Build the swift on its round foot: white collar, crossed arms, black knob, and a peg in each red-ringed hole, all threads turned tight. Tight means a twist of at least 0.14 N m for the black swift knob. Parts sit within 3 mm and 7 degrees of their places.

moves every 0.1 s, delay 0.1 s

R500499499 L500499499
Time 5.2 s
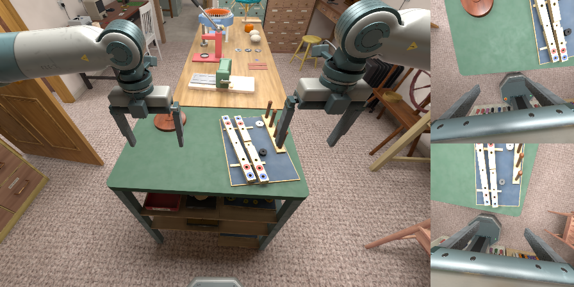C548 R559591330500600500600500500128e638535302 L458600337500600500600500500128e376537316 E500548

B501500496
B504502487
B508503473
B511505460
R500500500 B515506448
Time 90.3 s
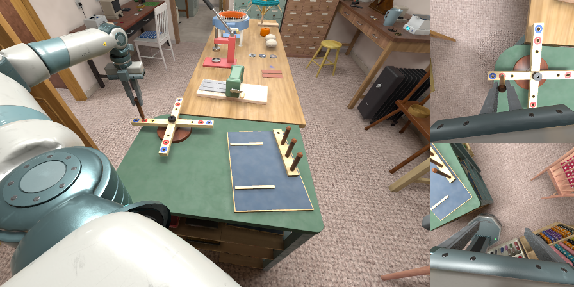C548 R612590266500600500575500434128e654534193 L414621415500600500600500509021e376551339 E541548

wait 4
L500502499
L500506500
L499509500500500499500
L499509499
L498508499500500497500
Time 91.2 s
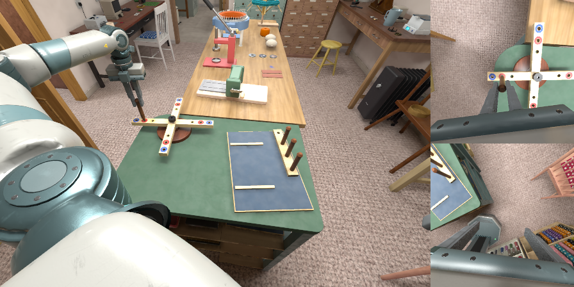C548 R612590266500600500575500434128e654534193 L415623415500600500600500508021e376551339 E541548

L496507499500500495500
L495506499500500493500
L495507499500500493500
L496509499
L497511499500500498500
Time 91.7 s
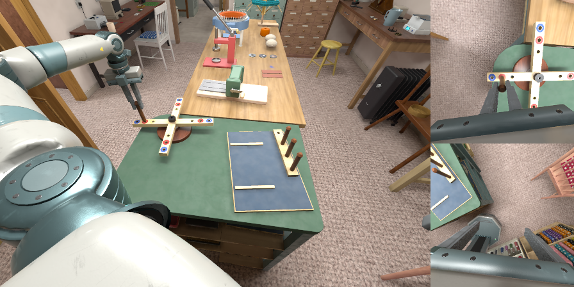C548 R612590266500600500575500434128e654534193 L413627415508600499599492509021e375551337 E541548

L498513498500500499500
L499513498
L499511498
hold
hold
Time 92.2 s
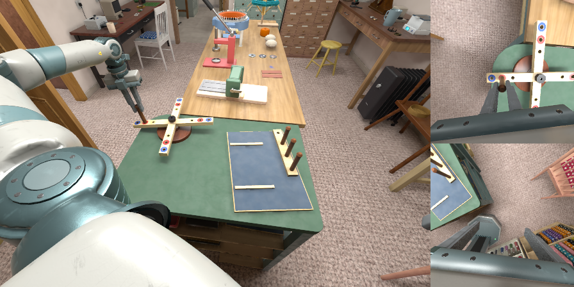C548 R612590266500600500575500434128e654534194 L412630416511599500599489508021e374551337 E541548

hold
L499502499500500502500
L500497499500500503500
L503492499500500507500
L506488499500500510500
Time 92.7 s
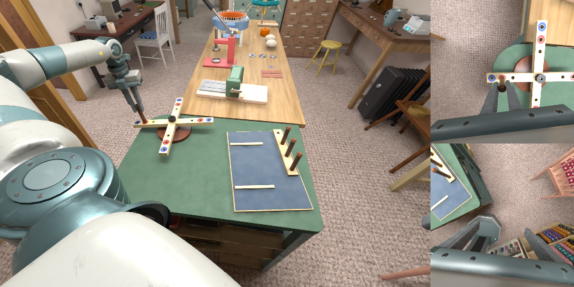C548 R612590266500600500575500434128e654534194 L413630416509600500599491508021e375551337 E541548

L508486498501500511500
L507487498501500509500
L505491498
hold
hold
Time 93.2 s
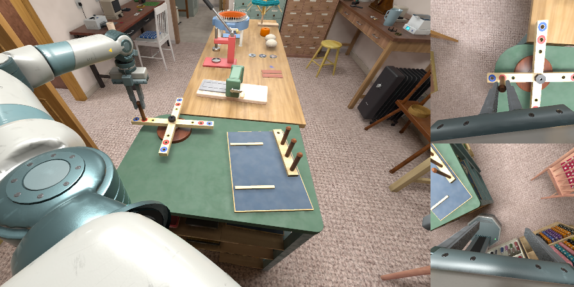C548 R612590266500600500575500434128e654534193 L415626415496600501600504508021e377551340 E541548

L500498498
hold
hold
hold
L499501499500500497500
L497504499499500496526
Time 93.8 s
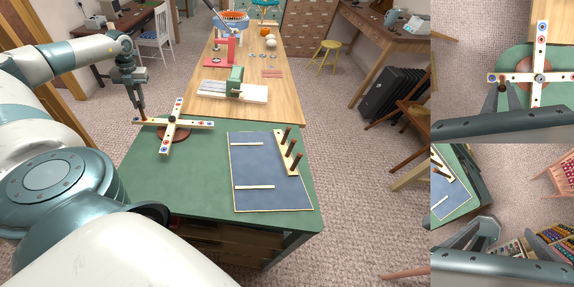C548 R612590266500600500575500434128e654534193 L415626415496600501600504508021e377551340 E541548

L497504499500500496500
hold
L500499498500500499500
L500497498
L500491498
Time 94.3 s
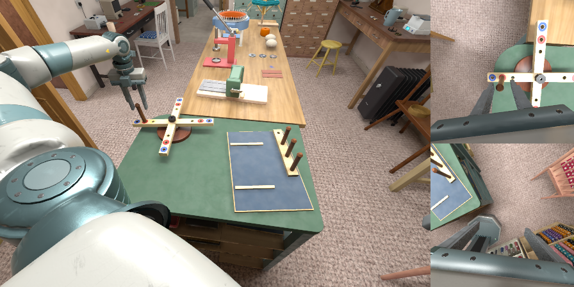C548 R612590266500600500575500434128e654534193 L414627415500600500600500508047e376551339 E541548

L501482499
L504465498
L510453497
L528458494
L547473490
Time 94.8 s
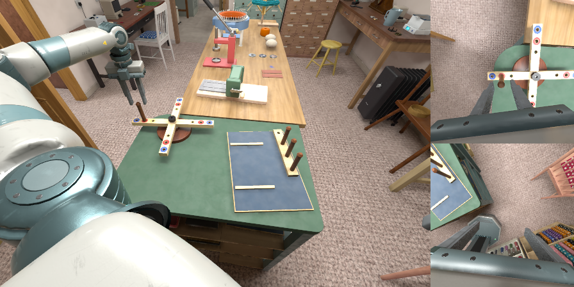C548 R612590266500600500575500434128e654534193 L416618415501600500600499508047e376551339 E541548

L562489488
L567497487
L568501486
L568502486
L568501486
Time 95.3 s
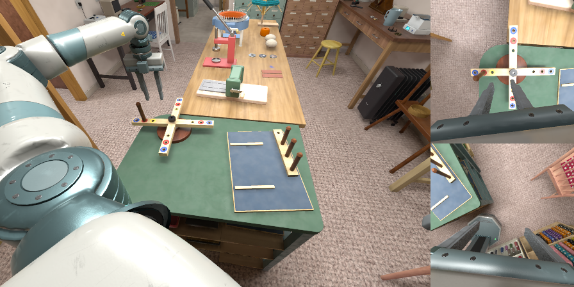C548 R612590266500600500575500434128e654534193 L439612411500600500600500508047e383551347 E541548

Re500500501 L568501486e535501528
L568501486e538501528
L569502486e541500529
L569502486e544501529
L568502486
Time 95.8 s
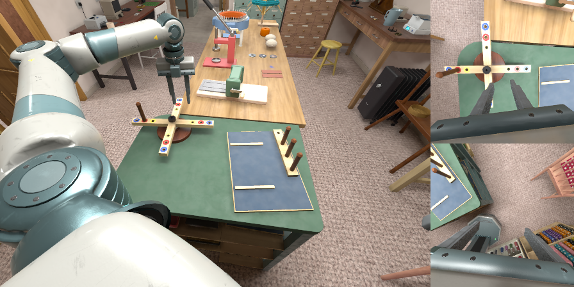C548 R612590266500600500575500434128e654534193 L467613406500600500600500508047e397552358 E541548

L568501486
L568501486
L568501486
L568502487
L568502487
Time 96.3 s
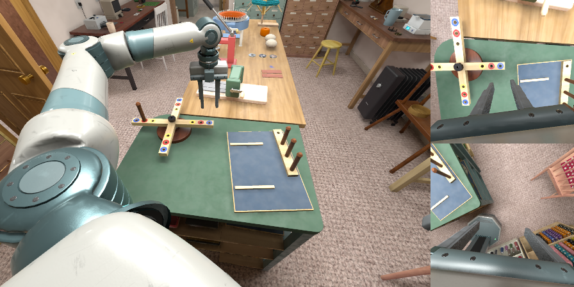C548 R612590266500600500575500434128e654534193 L496614401500600500600500508047e418553369 E541548

L568502487e560500516
L568502486
L568501486
L567501486
L567502487501500500500
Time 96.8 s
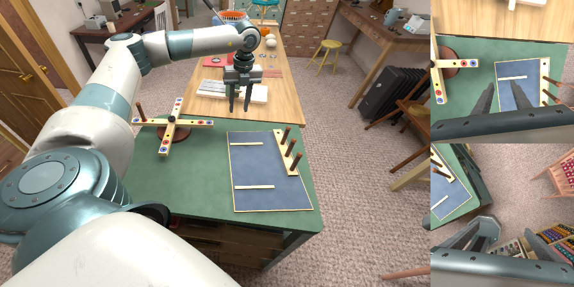C548 R612590266500600500575500434128e653534193 L525615396500600499600500508047e442553375 E541548

L567502487
L568502487
L567502487
L567503487
L563508487
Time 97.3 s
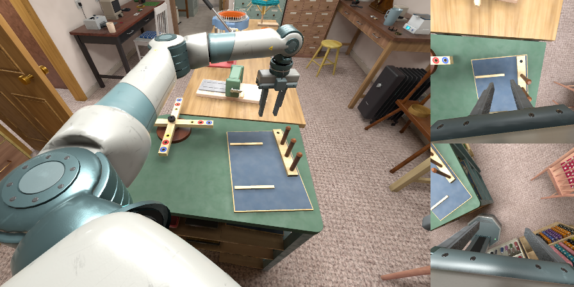C548 R612590266500600500575500434128e653534193 L551617392499600500600501508047e470554376 E541548

L556515489
L537520492
L519521496
L505515498
hold
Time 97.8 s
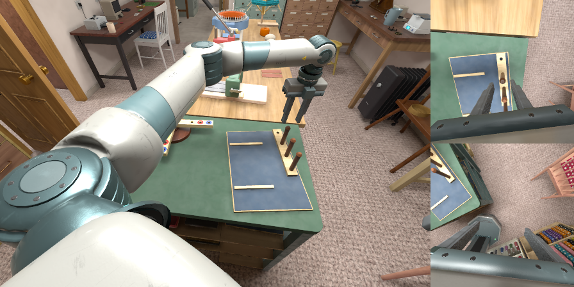C548 R611590266500600500575500434128e653534193 L574622387499600500600501508047e490557371 E541548

hold
hold
hold
hold
hold
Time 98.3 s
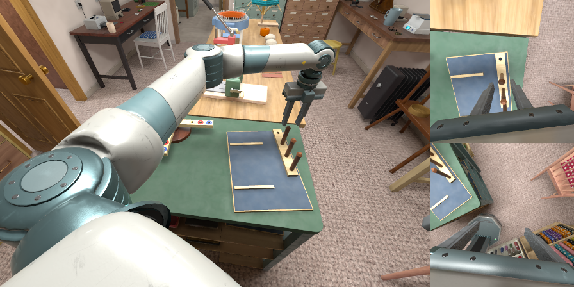C548 R612590266500600500575500434128e653534193 L575625387500600500600500508047e491558371 E541548

L497499500
hold
L497499500
L498499500
hold
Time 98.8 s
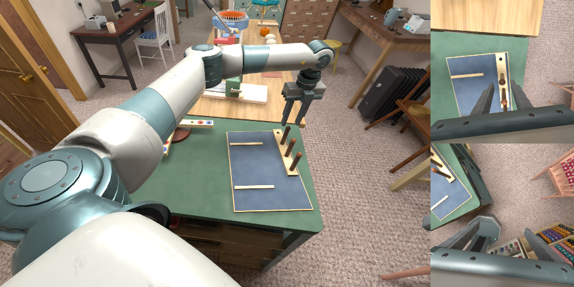C548 R612590266500600500575500434128e653534193 L574625387500600500600500508047e490558371 E541548

hold
L499504500
L499510499
L499520499
L499527499
L498528499
L498523499
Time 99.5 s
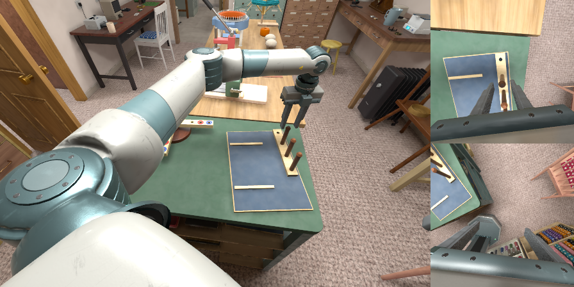C548 R612590266500600500575500434128e653534193 L574629388500600500600500508047e490561371 E541548

L499513499
hold
hold
L499499500500500500460
L499499500500500500460
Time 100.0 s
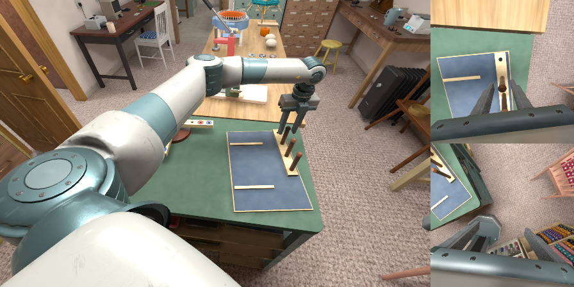C548 R611590266500600500575500434128e653534193 L574637387500600500600500508047e491564370 E541548

L499499500500500500468
hold
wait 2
L499491499
L498481500
L494465501
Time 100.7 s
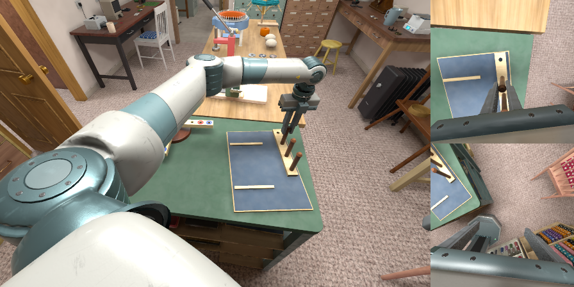C548 R612590266500600500575500434128e653534193 L574637388500600500600500508021e491564370 E541548

L487455505
L471459512
L455471521
L442485526
L437492529
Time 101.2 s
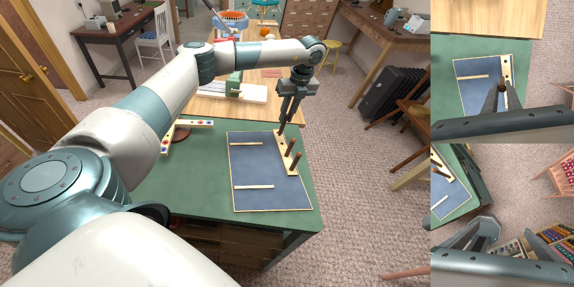C548 R611590266500600500575500434128e653534193 L569623390500600501600500508021e483556373 E541548

L437495529e447496507
L437496529e450495505
L438495529
L438496528
L438495529
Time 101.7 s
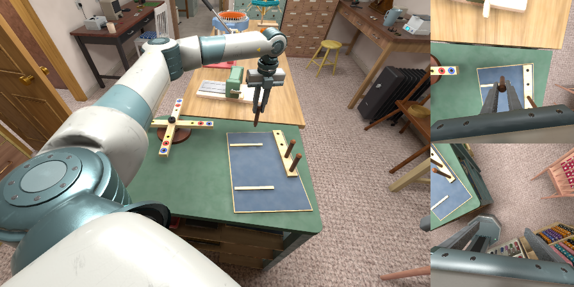C548 R612591266500600500575500434128e653534193 L541621403500600500600500508021e460556376 E541548

L438495529
L438495529
L438495528
L438494528
L438494528
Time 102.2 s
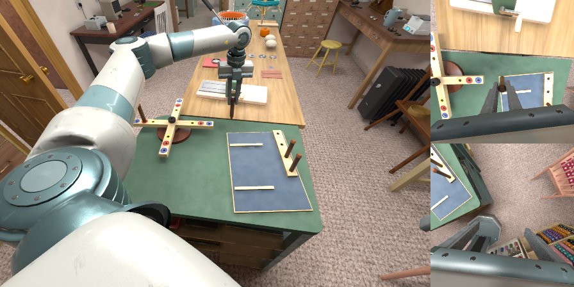C548 R612591266500600500575500434128e654534193 L515620416500600500600500508021e440555375 E541548

L438494529
L438495529
L438495529
L438495528
L438494528
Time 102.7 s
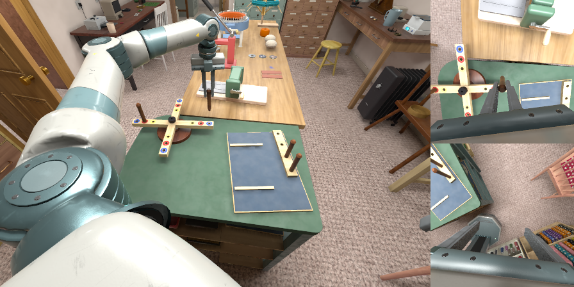C548 R612591266500600500575500434128e654534193 L489618429500600500600500508021e425554371 E541548

L439494528
L439494528e487495495
L439495528e492495497
L442501527e496497498
L448508523
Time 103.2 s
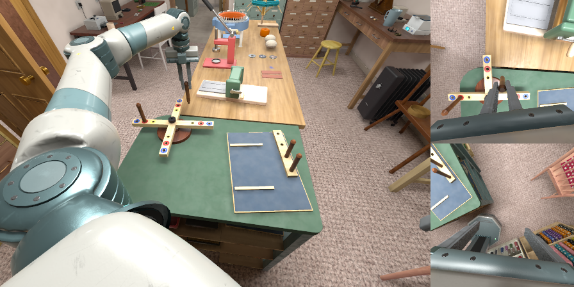C548 R612591266500600500575500434128e654535193 L463616441500600500600500508021e417553369 E541548

L464515516
L481518508
L494513502
L499506499
hold
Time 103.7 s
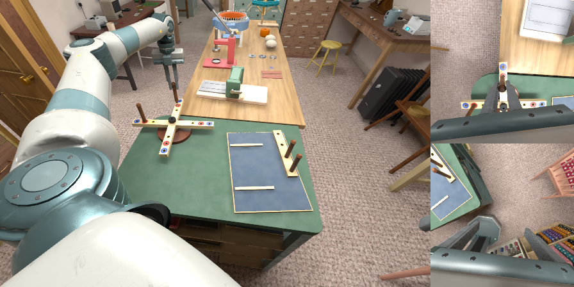C548 R612591266500600500575500434128e654535193 L449622448500600500600500508021e417554368 E541548

hold
hold
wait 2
L501498498
L502498497
hold
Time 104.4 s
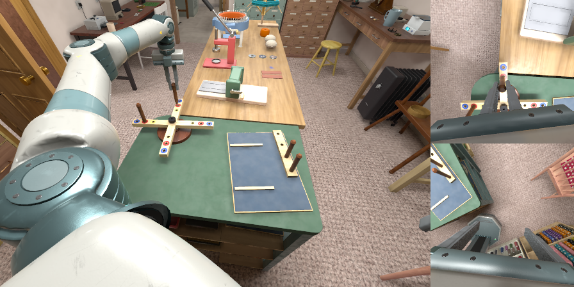C548 R612591266500600500575500434128e654535193 L449623448500600500600500508021e417555368 E541548

hold
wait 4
L502502498
L502505497
L502508497
L501509498
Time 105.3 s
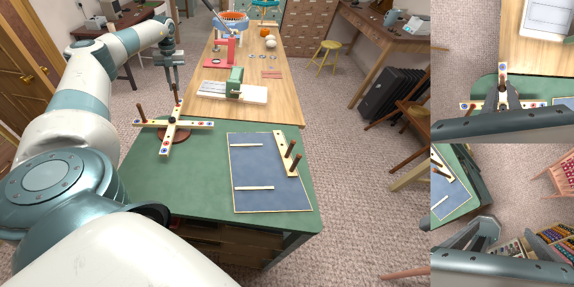C548 R612591266500600500575500434128e654535193 L450624448500600500600500508021e417555368 E541548

L501508501497500500500
L501507503495500500500
L501507504493500500500
L501508503494500501500
L501509502495500501500
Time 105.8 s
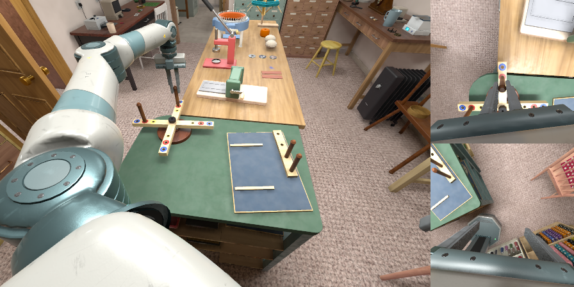C548 R612591266500600500575500434128e654535193 L450628449500600495600500508021e423557371 E541548

L500511500
L500512499499500500500
L499513498
L499510499
hold
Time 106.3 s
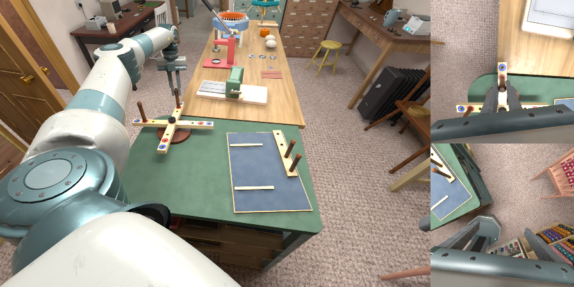C548 R612591266500600500575500434128e654535193 L450632450500600490600501508021e431559373 E541548

hold
hold
hold
L499500497501500500500
L499495496503500500500
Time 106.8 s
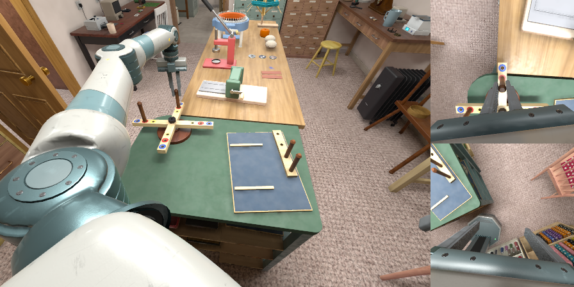C548 R612591266500600500575500434128e654535193 L450632450500600490600501508021e432559374 E541548

L499490494506500500500
L499486491509500500500
L499485490510500499500
L500486490509500499500
hold
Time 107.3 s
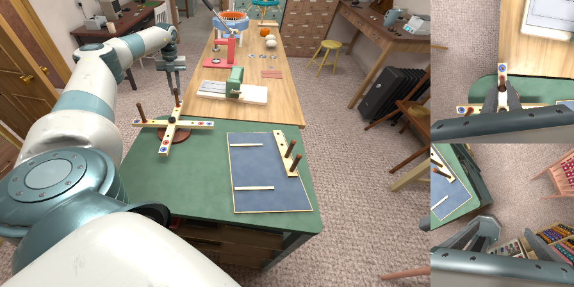C548 R612591266500600500575500434128e654535192 L450630448499600498600501508021e418557368 E541548

L501495496
hold
hold
L500498498
hold
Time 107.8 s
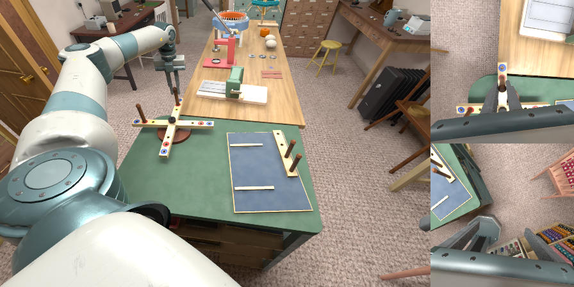C548 R612591266500600500575500434128e654535193 L450627446500600504600500508021e413556367 E541548

hold
hold
hold
hold
L499501500498500500500
L499503501496500500526
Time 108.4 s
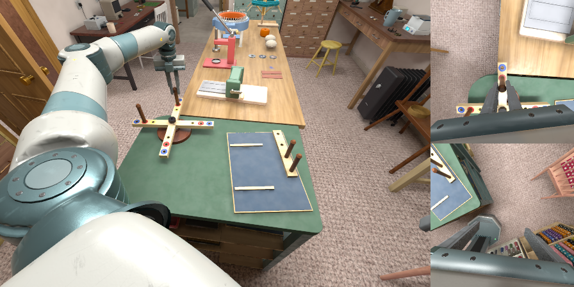C548 R612591266500600500575500434128e654535193 L450627447500600504600500508021e413556367 E541548

L500504501
hold
hold
L499497498
L499489498
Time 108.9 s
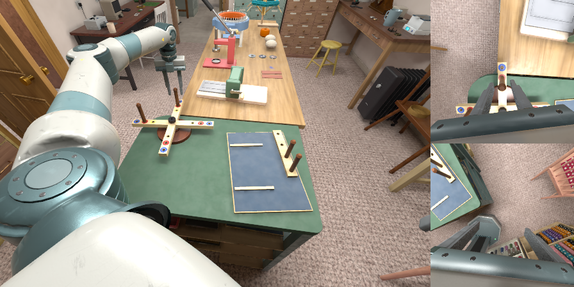C548 R612591266500600500575500434128e654535193 L450629447500600500600500508047e417557368 E541548

L500479498
L505462496
L512452491
L528458481
L544474470
